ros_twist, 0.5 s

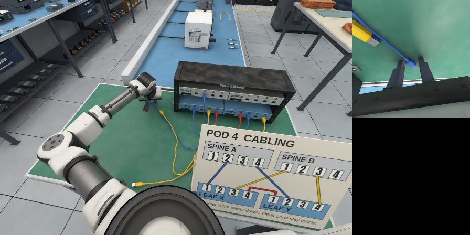R 863 14 15, 44 -1 -90, 3 100 0, 31. Base. Head -10 50. Camera 245 -14 595, 63 -11 -77, -18 -98 0

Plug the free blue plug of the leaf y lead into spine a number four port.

twist: {linear: {x: 0.000, y: 0.000, z: 0.001}, angular: {x: 0.00, y: 0.00, z: 0.00}}
gripper: {position: 0.000}
cmd_vel: {linear: {x: 0.000, y: 0.000}, angular: {z: 0.000}}
head: {pan: 0.00, tilt: 0.00}
